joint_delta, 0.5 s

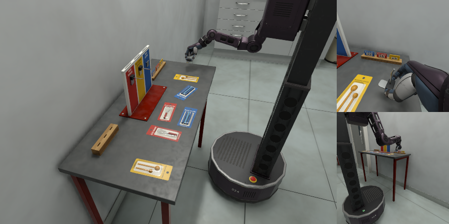R joints 12 13 -16 96 32 -59 27, 509 -51 856, 0 55 -83, 100 0 0, 12, tips 13 23 104, 13 57 105, 5 37 54, -8 35 48, -18 35 44. Torso joints 739. Base. Camera -3 1152 1459, 38 -68 -62, -88 -48 -1

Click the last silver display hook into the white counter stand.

R500499499501497499501488t500507499i501493499m500500500r500500500l500500500 B486595527
